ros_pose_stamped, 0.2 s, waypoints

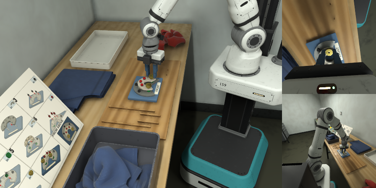R 333 -326 75, 0 0 -100, -9 100 0, 24. Base. Camera 1149 189 721, -64 -46 -62, -54 84 -6
pose: {position: {x: 0.3330, y: -0.3256, z: 0.0752}, orientation: {x: 0.046, y: -0.999, z: -0.001, w: 0.002}}
gripper: {position: 0.0243}
base: {forward: 0.0000, left: 0.0000, turn_left: 0.000}

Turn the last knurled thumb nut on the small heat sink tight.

pose: {position: {x: 0.3320, y: -0.3253, z: 0.0760}, orientation: {x: 0.042, y: -0.999, z: -0.005, w: 0.004}}
gripper: {position: 0.0393}
base: {forward: 0.0000, left: 0.0000, turn_left: -0.001}
